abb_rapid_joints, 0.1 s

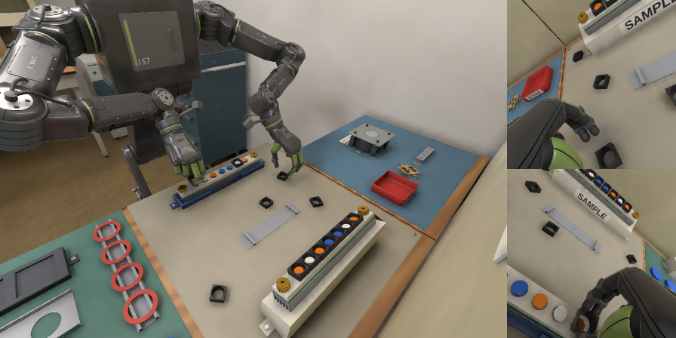R joints 74 29 -111 131 -156 92 -68, 348 -65 73, 0 0 -100, 100 -1 0, 24, tips 15 27 124, 23 66 125, 7 66 125, -10 43 56, -22 42 51. L joints 59 49 -88 114 25 -77 91, 465 201 45, -1 0 -100, -96 -27 1, 41, tips 15 -19 124, 24 -75 125, 6 -75 125, -10 -40 66, -22 -39 59. Torso joints 466. Base. Camera 870 -289 520, -60 52 -61, 65 76 1
T_ROB_R: MoveAbsJ [73.8,28.8,-111.4,131.4,-155.6,92.2,-67.9], vmax, fine, tool0;
T_ROB_R: g_MoveTo 24.0;
T_ROB_R: Set_thumb [15.3,26.9,124.0];
T_ROB_R: Set_index [23.2,65.9,125.1];
T_ROB_R: Set_middle [6.6,65.9,125.0];
T_ROB_R: Set_ring [-10.4,42.7,56.2];
T_ROB_R: Set_little [-21.7,41.5,51.1];
T_ROB_L: MoveAbsJ [58.7,48.5,-87.8,113.6,24.7,-77.2,91.1], vmax, fine, tool0;
T_ROB_L: g_MoveTo 41.3;
T_ROB_L: Set_thumb [14.9,-18.5,123.8];
T_ROB_L: Set_index [24.1,-74.7,125.1];
T_ROB_L: Set_middle [6.5,-75.0,124.7];
T_ROB_L: Set_ring [-9.6,-40.0,65.6];
T_ROB_L: Set_little [-21.7,-39.3,59.1];
Set_torso [466.4];
Set_base [0.0,0.0,0.0];

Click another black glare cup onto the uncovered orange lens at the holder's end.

T_ROB_R: MoveAbsJ [73.4,28.7,-112.2,130.4,-156.6,90.8,-68.6], vmax, fine, tool0;
T_ROB_R: g_MoveTo 9.0;
T_ROB_R: Set_thumb [18.6,56.5,112.5];
T_ROB_R: Set_index [21.4,51.2,120.3];
T_ROB_R: Set_middle [5.2,50.5,118.8];
T_ROB_R: Set_ring [-10.6,42.9,55.9];
T_ROB_R: Set_little [-21.3,41.5,51.1];
T_ROB_L: MoveAbsJ [57.1,48.1,-88.2,112.2,22.5,-75.7,91.9], vmax, fine, tool0;
T_ROB_L: g_MoveTo 41.7;
T_ROB_L: Set_thumb [14.7,-18.6,123.8];
T_ROB_L: Set_index [23.8,-75.2,125.1];
T_ROB_L: Set_middle [6.4,-74.8,124.7];
T_ROB_L: Set_ring [-9.7,-40.0,65.7];
T_ROB_L: Set_little [-21.5,-39.3,59.3];
